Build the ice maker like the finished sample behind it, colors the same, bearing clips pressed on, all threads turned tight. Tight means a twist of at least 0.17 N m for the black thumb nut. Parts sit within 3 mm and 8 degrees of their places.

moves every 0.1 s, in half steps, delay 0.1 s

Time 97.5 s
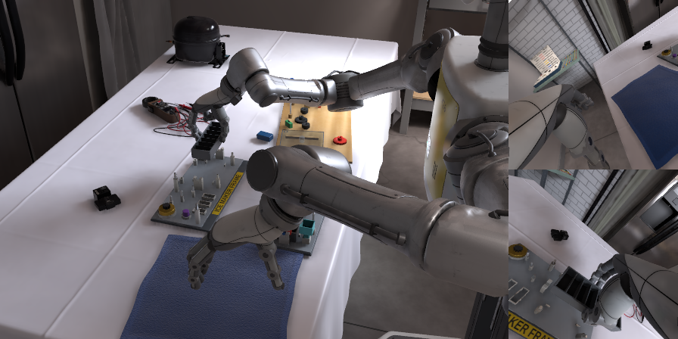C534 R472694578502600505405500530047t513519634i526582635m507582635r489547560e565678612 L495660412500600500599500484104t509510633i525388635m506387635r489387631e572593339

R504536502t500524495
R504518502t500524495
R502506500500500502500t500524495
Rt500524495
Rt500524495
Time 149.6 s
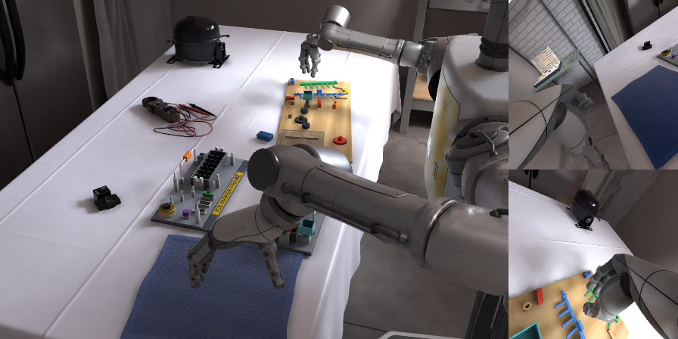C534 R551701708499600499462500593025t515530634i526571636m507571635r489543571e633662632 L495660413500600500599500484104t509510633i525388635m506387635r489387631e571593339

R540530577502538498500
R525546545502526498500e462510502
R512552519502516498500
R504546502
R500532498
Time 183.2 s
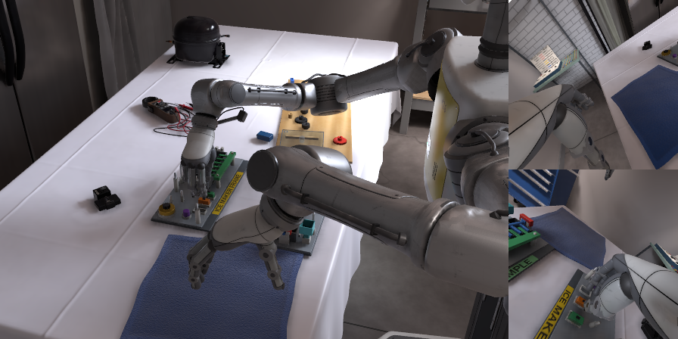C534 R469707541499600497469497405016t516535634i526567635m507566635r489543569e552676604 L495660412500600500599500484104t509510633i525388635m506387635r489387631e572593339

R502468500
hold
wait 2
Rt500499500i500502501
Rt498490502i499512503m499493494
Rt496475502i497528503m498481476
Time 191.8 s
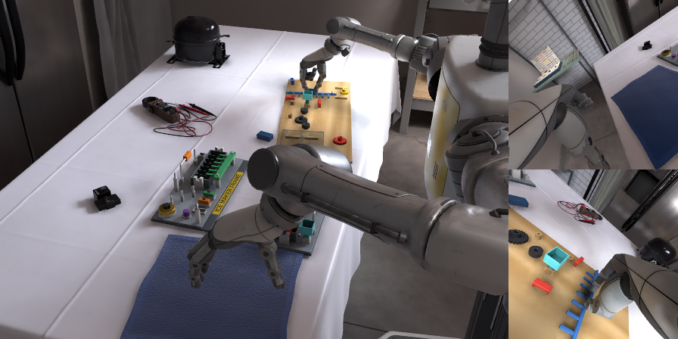C534 R552716703500600500401500511003t516537634i517566635m507547578r489544570e629660633 L495660413500600500599500484104t509510633i525388635m506387635r489387631e571593339

Rt502519493m500500497r500500497
Rt502519493m500500497r500500497
Rt502519493m500500497r500500497
R500494498t502519493m500500497r500501497
R500482498t502519493m500500497r500501497
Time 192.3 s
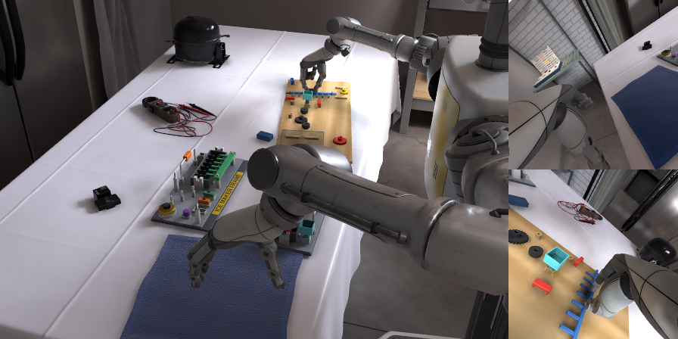C534 R552716703500600500401500511003t516538634i517566635m507547574r489544565e629660633 L495660413500600500599500484104t509510633i525388635m506387635r489387631e571593339

R502464498502498500500t502518493m500500497r500501497
R501440494502494500500t502518493m500500497
R495424487500488500500t502518493m500501497r500501498
R480416464498480500500t502518494
R463418437498474500500t502518494r500502499e503462510
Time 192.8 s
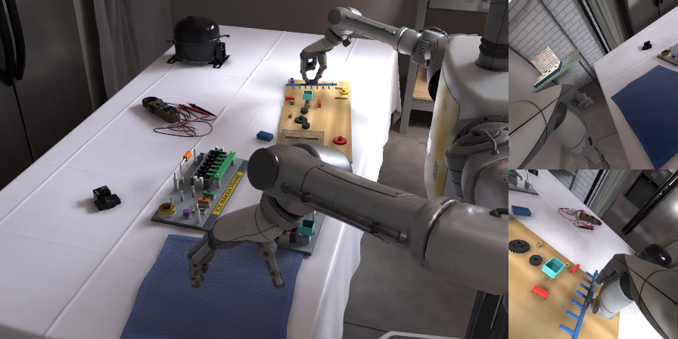C534 R551705702500600501400500507003t516538634i517566635m507548569r489545561e631656635 L495660413500600500599500484104t509510633i525388635m506387635r489387631e571593339

R446434411500470500500t502518494e503474506
R435452394500466502500t502519494e496490504
R429472383498466502500t502519493e486502502
R427484383498466502500t502519493e475506503
R427494383498466502500t502519493
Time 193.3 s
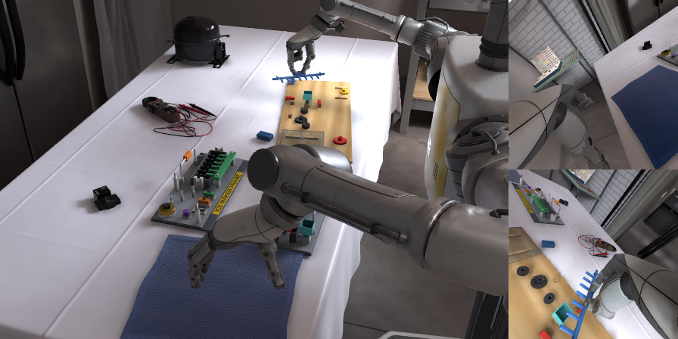C534 R537691680499600501402500481003t516538634i517566635m507548568r489547560e631650636 L495660413500600500599500484104t509510633i525388635m506387635r489387631e571593339

R427496381498466502500t502518494
R427498381498466502500t502518494
R425498381498466502500t502518494
R425498381496466504500t502519493
R427498381496466504500t502519493
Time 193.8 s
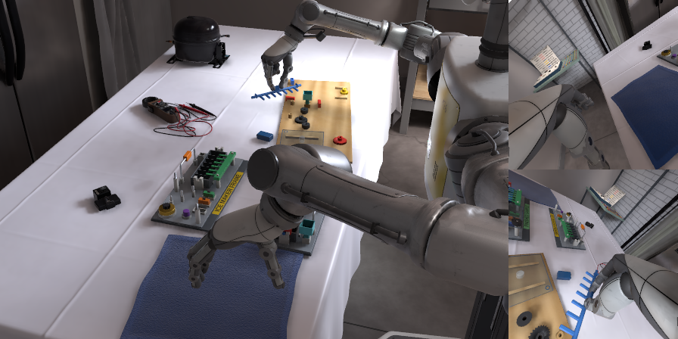C534 R518690650499600500412499452003t516537634i517566635m507548568r489547560e620653637 L495660413500600500599500484104t509510633i525388635m506387635r489387631e571593339

R427498381498466502500t502519493
R425498381498466502500t502518493
R425498383498466502500t502518494
R427498383498466502500t502518494
R427498383498466502500t502518494
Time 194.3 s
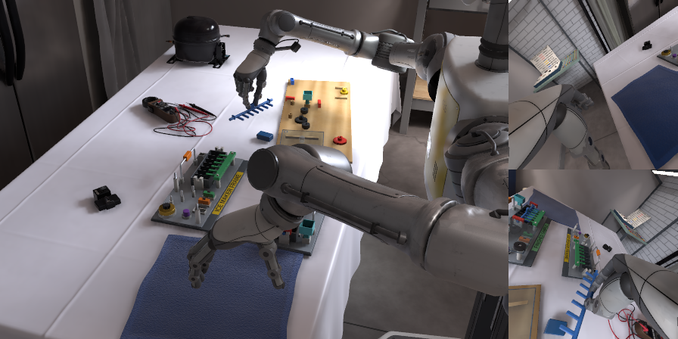C534 R498690620499600498430498428003t516538634i517566635m507548568r489547560e599659635 L495660412500600500599500484104t509510633i525388635m506387635r489387631e571593339

R427496383498466502500t502519493
R428496385498466502500t502519493
R430498387498468502500t502519493
R439510401498472502500t502518494
R449520416500476502500t502518494
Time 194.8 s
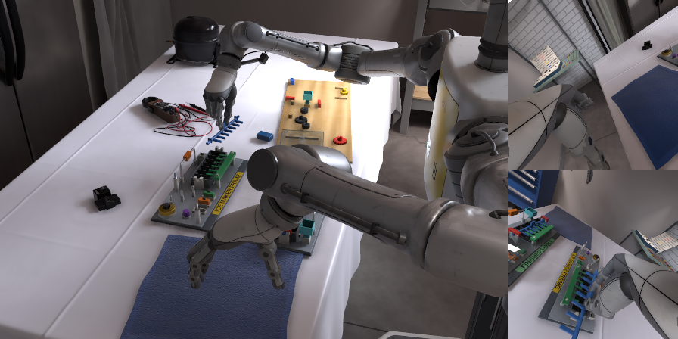C534 R479690590500600497455497411003t516538634i517566635m507548568r489547560e571663625 L495660412500600500599500484104t509510633i525388635m506387635r489387631e572593339

R468538446500482502500t502518494
R485550474498488502500t502519493
R499548494498494502500t502519493
R502534500t502519493
R502518500t502518494
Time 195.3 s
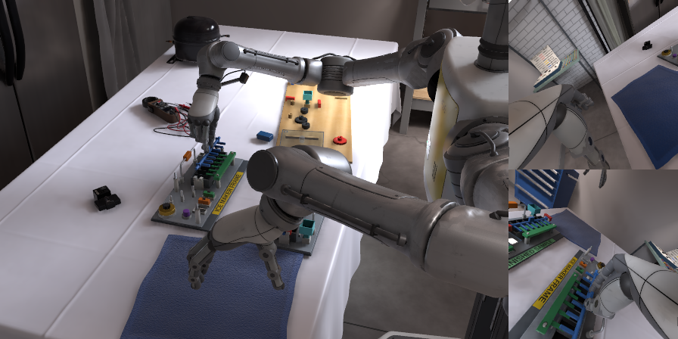C534 R471700578500600496469496405003t516538634i517566635m507548568r489547560e560667616 L495660412500600500599500484104t509510633i525388635m506387635r489387631e572593339

Rt502518494
Rt502518494
Rt502518494
Rt502519493
Rt502519493
Rt502519493
Rt502518494
Rt502518494
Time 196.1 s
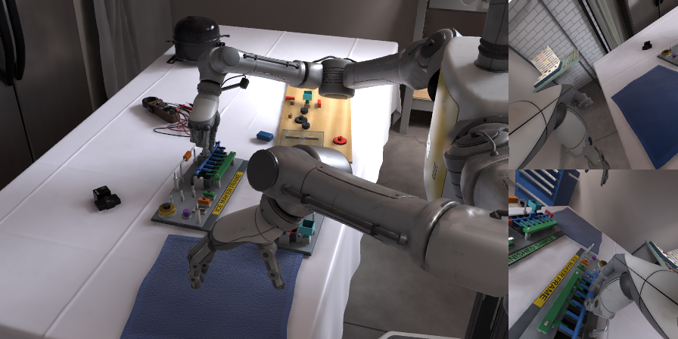C534 R471703578499600496469496405003t516538634i517566635m507548568r489547560e561669615 L495660412500600500599500484104t509510633i525388635m506387635r489387631e572593339

Rt502518494
Rt502518494
Rt502519494
R502498502t502519493
Rt502518493
R504498502t502518493
Rt502518494
hold
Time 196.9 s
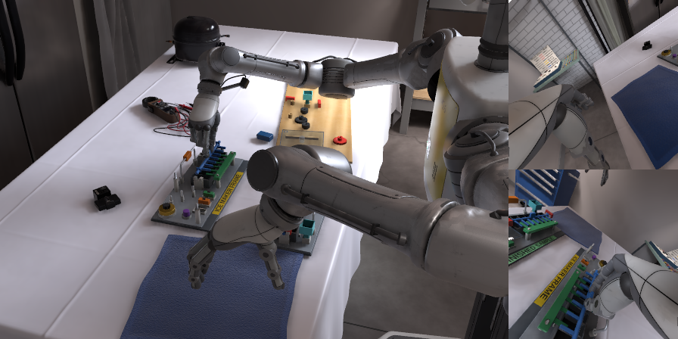C534 R471703578499600496469496405003t516538634i517566635m507548568r489547560e561669616 L495660412500600500599500484104t509510633i525388635m506387635r489387631e572593339

hold
R502502500t502518494
R502506502498502502500t503518493
R502510504496502502500t503518493
R502510504496502502500t503518494
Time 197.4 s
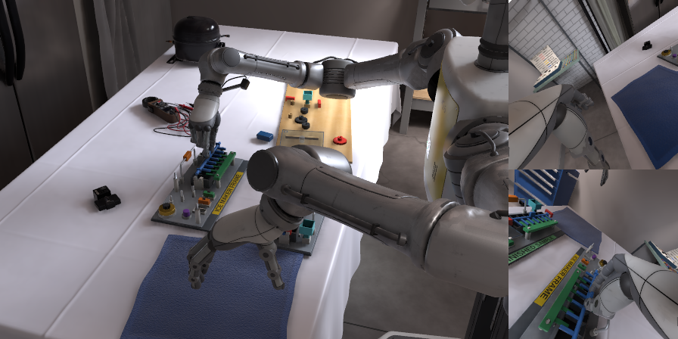C534 R471704578499600495468495405003t516538634i517566635m507548568r489547560e561669616 L495660412500600500599500484104t509510633i525388635m506387635r489387631e572593339

R502510500
R502508500
R504504504
R505500507
R504502504502500500500
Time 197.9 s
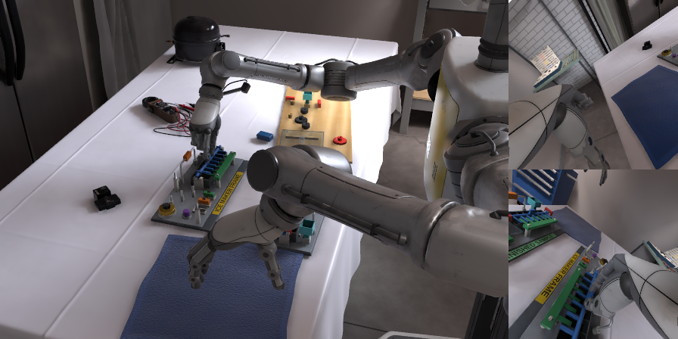C534 R471706579498600493468493406003t516538634i517566635m507548568r489547560e562671615 L495660412500600500599500484104t509510633i525388635m506387635r489387631e572593339

R502504502504500498500
R502506500506500499500
R502506500506500499500
R502506500
R502504500
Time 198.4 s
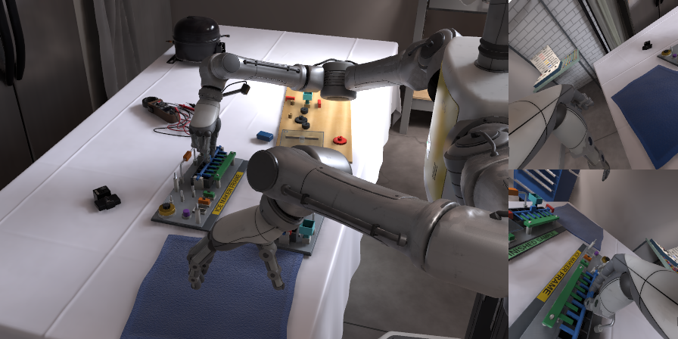C534 R471707579499600497468497405003t517538634i517566635m507548568r489547560e562670615 L495660412500600500599500484104t509510633i525388635m506387635r489387631e572593339

R502502500
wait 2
Rt501510497i501489497
Rt500501500i500499500
Rt500499500i500501500
hold
Rt500499500i500500499
Ri500501500
Rt499496500i500504500
Rt498489500i500509500m500499505r500498505
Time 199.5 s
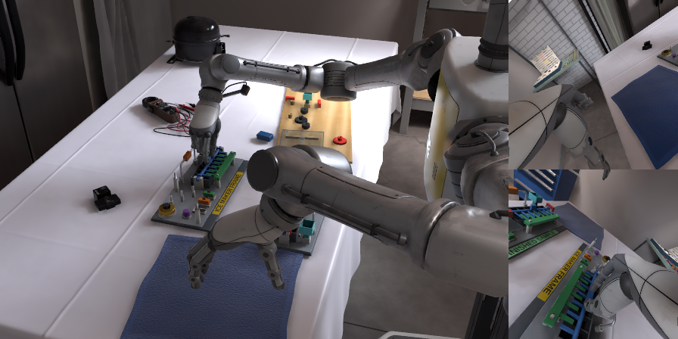C534 R471708579499600497468497405006t516536634i517569635m507548568r489547560e562671615 L495660412500600500599500484104t509510633i525388635m506387635r489387631e572593339

Rt497483499i499511500r500497507
Rt497483499i499507500m500501508r500497507
Rt498486499m500500507r500499506
Rt499496500m500500506
Rt500503501m500500502r500500503
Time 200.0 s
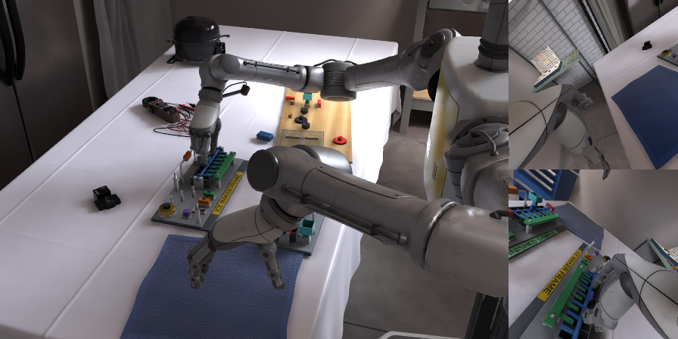C534 R471708579499600497468497405030t513518633i516579635m507548576r489544568e562671615 L495660412500600500599500484104t509510633i525388635m506387635r489387631e572593339

Rt501506501m500500502
R502492500t501507501
R502478500t501505500
R506460505500506500500t500502500
R516446516500522500500
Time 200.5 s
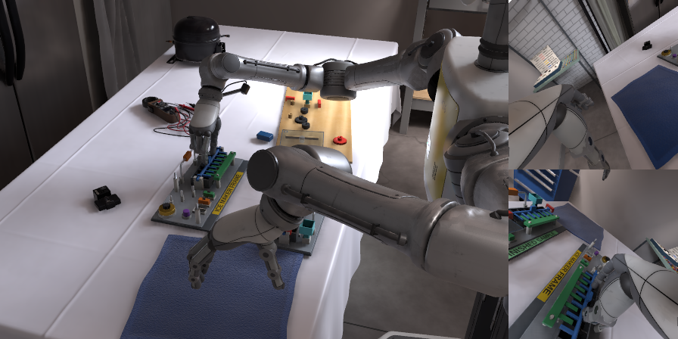C534 R471706579499600497468497405024t514523634i516580635m507547580r489544571e562670615 L495660412500600500599500484104t509510633i525388635m506387635r489387631e572593339

R532448536500538500500t500499500
R548464556500548500500
R559484569500554500500
R562494573500556500500
R564498574500558500500
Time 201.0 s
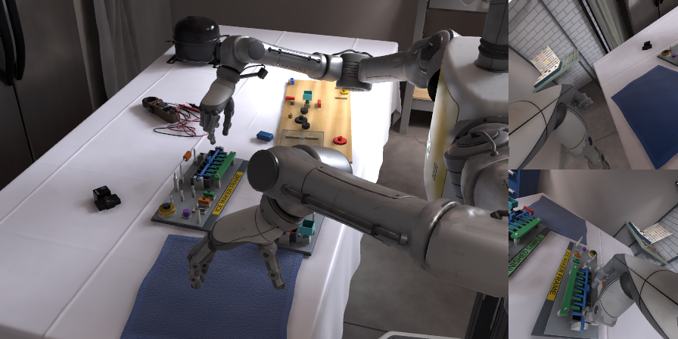C534 R480696589499600498439498421025t514523634i516580635m507547580r489544571e577668625 L495660412500600500599500484104t509510633i525388635m506387635r489387631e572593339

R564500574500558500500
R562500573500556498500
R562500573500556498500e587504510
R562500573500556498500
R562500571500556500500
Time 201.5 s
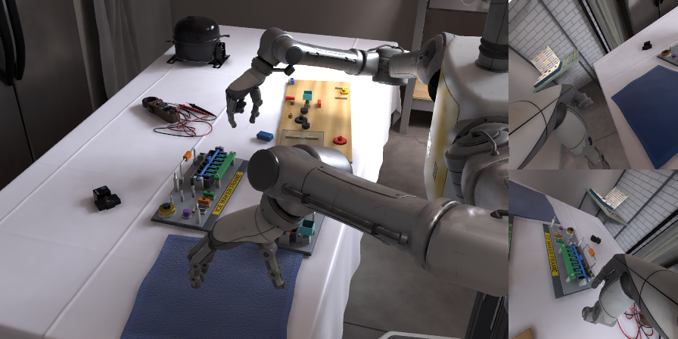C534 R496696609498600499408498462025t514523634i516580635m507547580r489544571e603667632 L495660412500600500599500484104t509510633i525388635m506387635r489387631e572593339

R562500571502556500500
R562500573502556498500
R562500573500556498500
R562500573500556498500e550518485
R562500571502556498500
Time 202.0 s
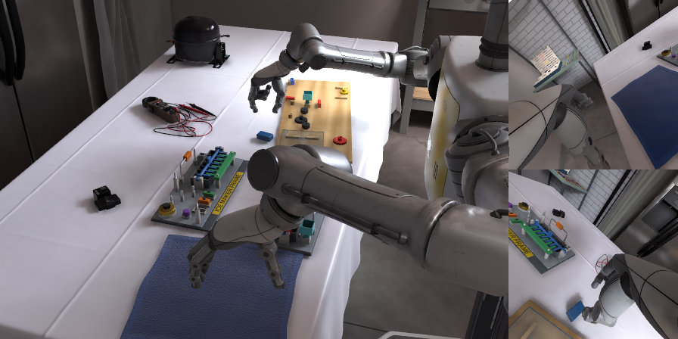C534 R512696628498600499401498512025t514523634i516580635m507547580r489544571e623669631 L495660412500600500599500484104t509510633i525388635m506387635r489387631e571593339

R564500574502558498500
R564500574500558498500
R562502573500558496500
R562502573500556496500
R562502573500556498500
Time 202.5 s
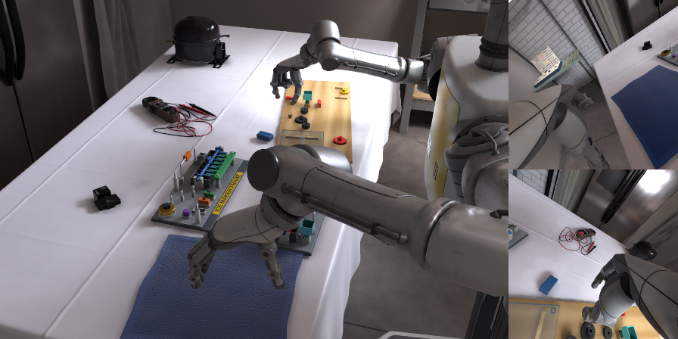C534 R528696647498600500419499559025t514523634i516580635m507547580r489544571e634673627 L495660412500600500599500484104t509510633i525388635m506387635r489387631e571593339

R562502573500558498500
R562500573500558498500
R562502571500556496500
R562506571500556496500
R560514571500558498500
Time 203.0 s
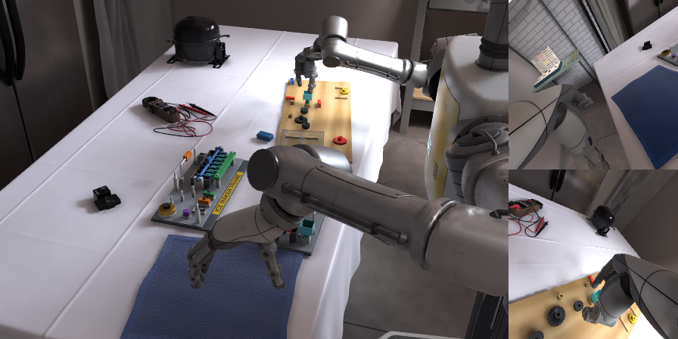C534 R544696666499600500458500591025t514523634i516580635m507547580r489544571e637676624 L495660412500600500599500484104t509510633i525388635m506387635r489387631e571593339

R557528567500558498500
R545544551500550498500e485516494
R527556529500536498500
R513558512500522498500
R504546502500510498500
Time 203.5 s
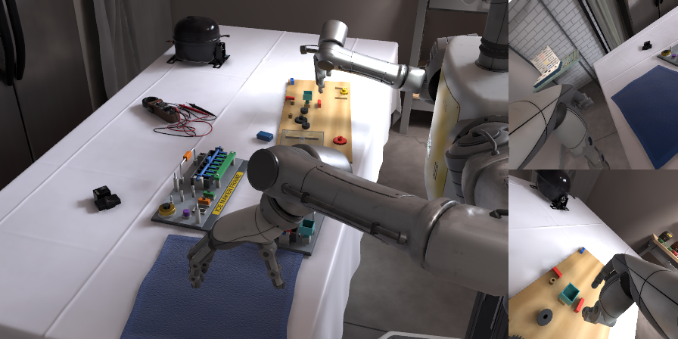C534 R556704681499600500502500600025t514523634i516580635m507547580r489544571e635680622 L495660413500600500599500484104t509510633i525388635m506387635r489387631e571593339

R500530498
hold
hold
hold
hold
hold
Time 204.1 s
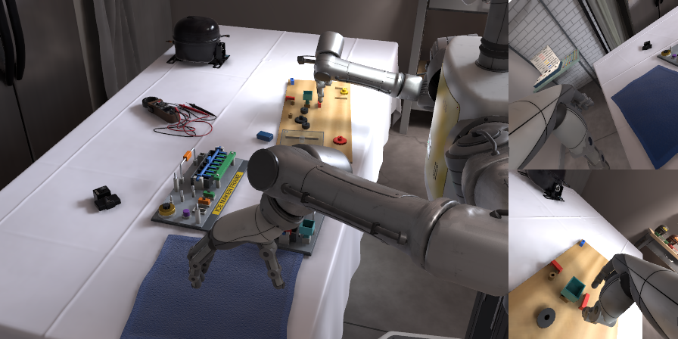C534 R556711681500600500506500600025t514523634i516580635m507547580r489544571e634683620 L495660412500600500599500484104t509510633i525388635m506387635r489387631e571593339

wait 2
R502504498
R502510498500498500500
R502518498
R502520498
R502518498
R500514500
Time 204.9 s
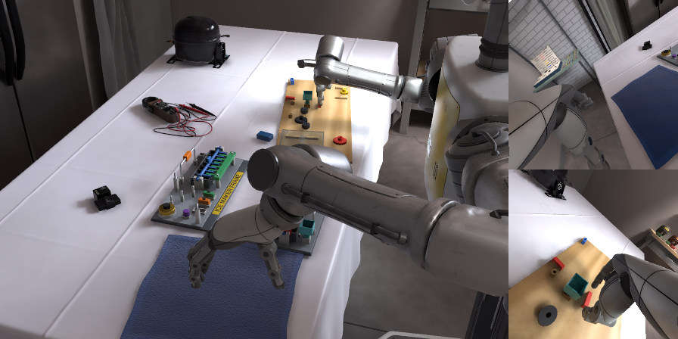C534 R556715681500600500505500600025t514523634i516580635m507547580r489544571e634684619 L495660412500600500599500484104t509510633i525388635m506387635r489387631e571593339

R500510500
R502506500
R502502498
R502500498
hold
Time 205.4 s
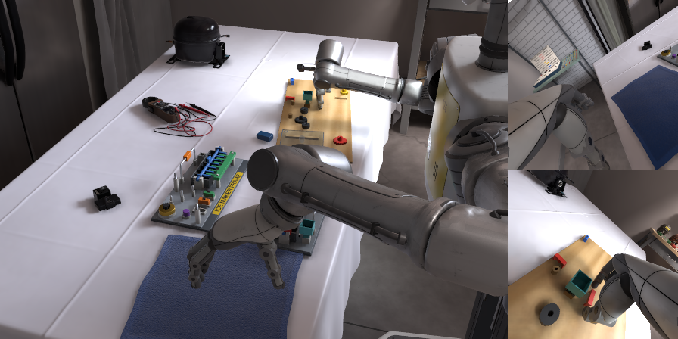C534 R556718681500600500505500600025t514523634i516580635m507547580r489544571e634685619 L495660412500600500599500484104t509510633i525388635m506387635r489387631e571593339

hold
Rt500503500i500496500
Rt501505500i500495500
Ri500495500
Rt501504500i500495500
Rt500504500i500495500
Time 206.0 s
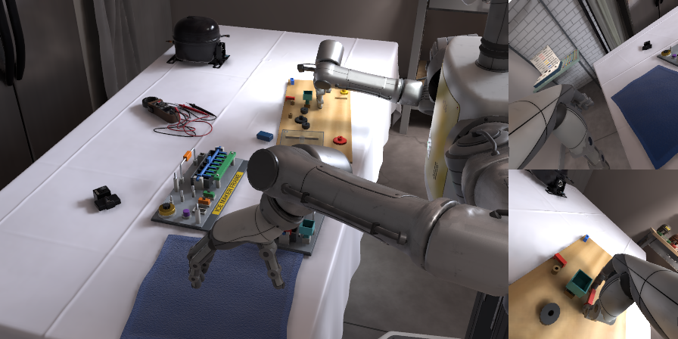C534 R556718681500600500505500600018t515527634i516575635m507547580r489544571e634685618 L495660412500600500599500484104t509510633i525388635m506387635r489387631e571593339

Ri500495500
Rt500501500i500498500
Rt501513497i502486496m500500499r500500499
Rt502526491i504474490m500500496r500500497
Rt504535486i506466485
Rt504534486i506468486m500500497r500500497
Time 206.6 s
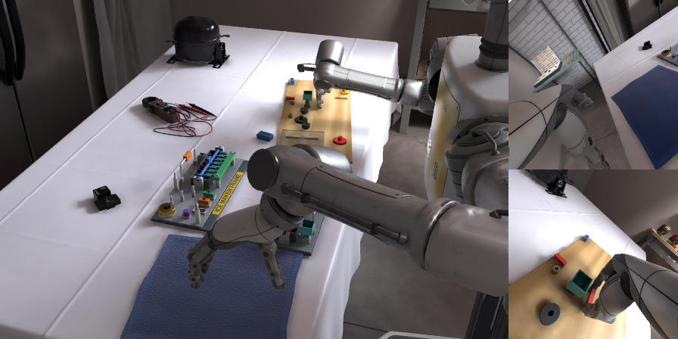C534 R556718681500600500505500600014t515529634i516571635m507547578r489544570e634685618 L495660412500600500599500484104t509510633i525388635m506387635r489387631e571593339

Rt503534487i506467486m500500497r500500497
Rt503533487m500500497r500500497
Rt503533487m500500497r500500497
Rt504534487m500500497r500501497
R502488498t504534487m500500497r500501497
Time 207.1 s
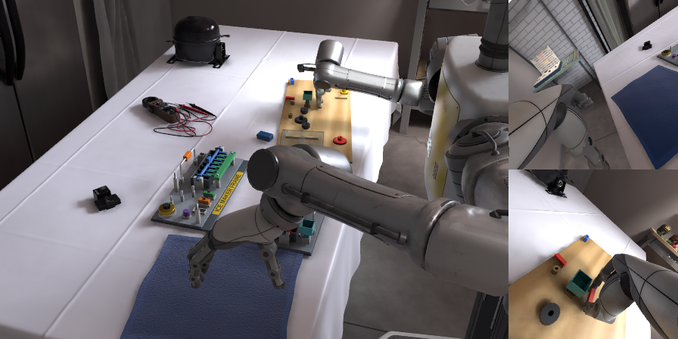C534 R556718681500600500505500600013t515530634i517571635m507547573r489544565e634685618 L495660412500600500599500484104t509510633i525388635m506387635r489387631e571593339

R502472498t504534487m500500497r500501497
R502450500t504534487m500500497e500478516
R500430500500498500500t504534487m500501498r500501498
R490416485500492500500t504534487m500501498
R472410459502482500500t504534487r499502499
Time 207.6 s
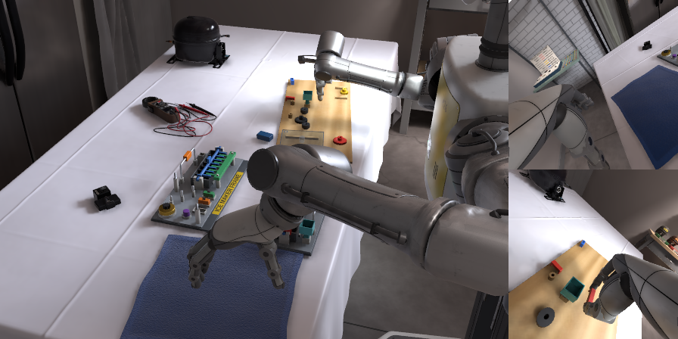C534 R556709681500600500505500600013t515530634i517571635m507548569r489545561e634681621 L495660413500600500599500484104t509510633i525388635m506387635r489387631e571593339

R452422430504472500500t504534487
R434448406502468500500t504534486e474488513
R422474391502466500500t504534486e463498508
R418488386502466500500t504534486e453506505
R416496384502466500500t504534487e445512502
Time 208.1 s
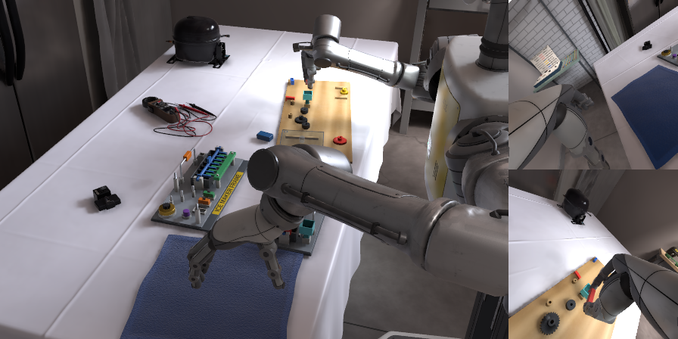C534 R543693663500600503482497598013t515530634i517571635m507549568r488547560e629678625 L495660412500600500599500484104t509510633i525388635m506387635r489387631e571593339

R416500384502466502500t504534487e440512499
R416500384502466502500t504533487
R418500384500466502500t504534487
R418500384500466502500t504534487
R417500382500466504500t504534487
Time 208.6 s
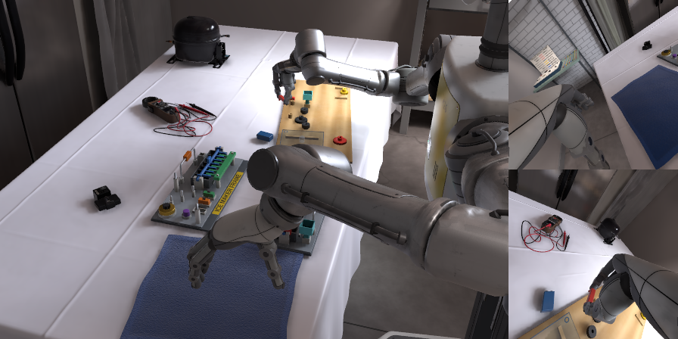C534 R521692634498600506454494589013t515530634i517571635m507549568r488547560e613681625 L495660412500600500599500484104t509510633i525388635m506387635r489387631e571593339

R416500384502466504500t505534487e412512480
R416498384502466504500t505534487e410508478
R416500384500466502500t505534487e408508474
R417500382500466504500t505534487e407510465
R416500384500466504500t505534487e410508460
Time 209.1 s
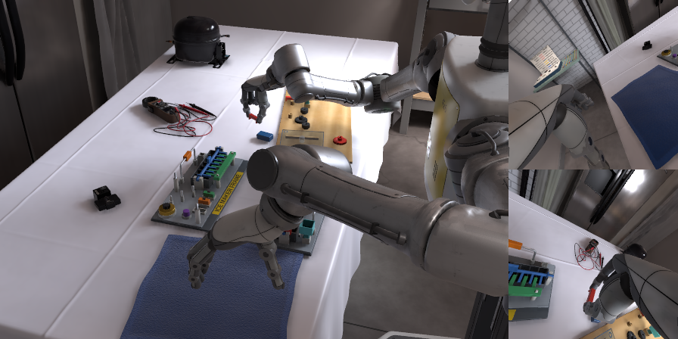C534 R499692604495600507430491571013t515530634i517571635m507549568r488547560e590683620 L495660412500600500599500484104t509510633i525388635m506387635r489387631e571593339

R418500384500466504500t505534487e412506456
R418498384500466504500t505534486e413504452
R418500386500466504500t505534486e417500450
R424504393502468504500t505534487e427498452
R432514404500472504500t505534487e443502453
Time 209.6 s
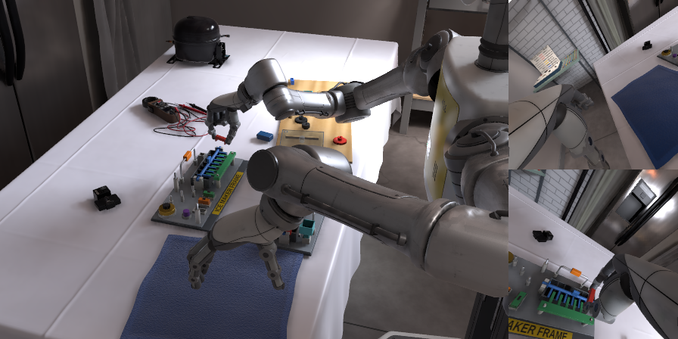C534 R478692575491599506413489548013t515530634i517571635m507549568r488547560e568684608 L495660412500600500599500484104t509510633i525388635m506387635r489387631e572593339

R450530428500476504500t505534487e466510464
R471548456500482504500t505534486e494516479
R488554481498490504500t505534486
R498546496t505534486
R502530500t505534486
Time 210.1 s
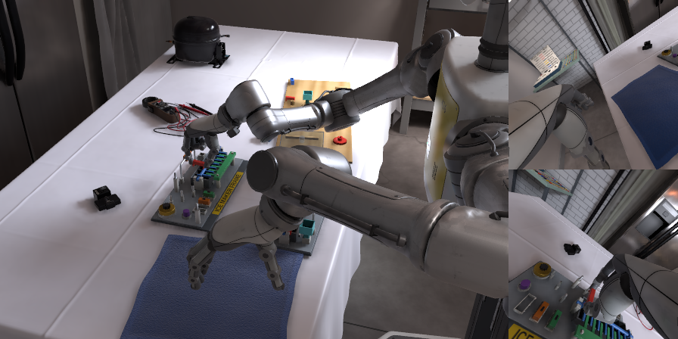C534 R466701559488599505406487531013t515530634i517571635m507549568r488547560e561686601 L495660412500600500599500484104t509510633i525388635m506387635r489387631e572593339

Rt505534487
Rt505534487
Rt505534487
Rt505534486
Rt506534486
Rt506534486
Rt506534486
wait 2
